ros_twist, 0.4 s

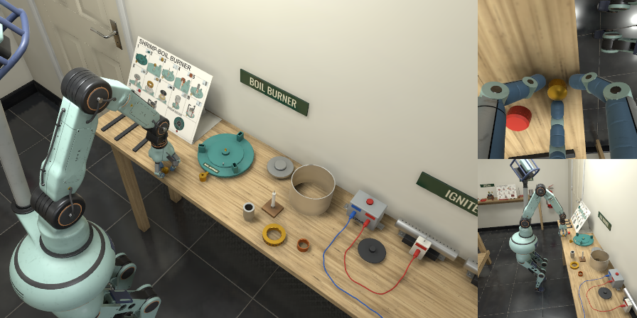R 370 65 18, 1 0 -100, -87 50 -1, 34, tips 0 -25 146, 22 13 146, -22 13 147. Base. Camera -105 -920 1330, 42 49 -76, 76 -66 0

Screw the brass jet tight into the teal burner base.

twist: {linear: {x: 0.000, y: 0.000, z: 0.000}, angular: {x: 0.00, y: 0.00, z: 0.00}}
gripper: {position: 0.025}
thumb: {thumb_x: 0.000, thumb_y: 0.012, thumb_z: 0.000}
index: {index_x: -0.012, index_y: -0.006, index_z: -0.001}
middle: {middle_x: 0.011, middle_y: -0.006, middle_z: 0.000}
cmd_vel: {linear: {x: 0.000, y: 0.000}, angular: {z: 0.000}}
